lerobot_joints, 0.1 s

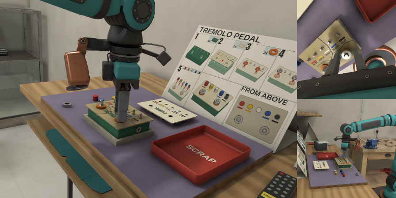R joints -11 -4 107 0 77 -152, 600 102 80, 0 0 -100, -29 -96 0, 35. Camera 354 -377 312, 52 78 -34, 85 -52 11
{"j1.pos": -10.7, "j2.pos": -4.2, "j3.pos": 107.4, "j4.pos": 0.0, "j5.pos": 76.5, "j6.pos": -152.4, "grip.pos": 32}

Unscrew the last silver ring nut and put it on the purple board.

{"j1.pos": -10.7, "j2.pos": -4.2, "j3.pos": 107.4, "j4.pos": 0.0, "j5.pos": 76.6, "j6.pos": -149.1, "grip.pos": 32}
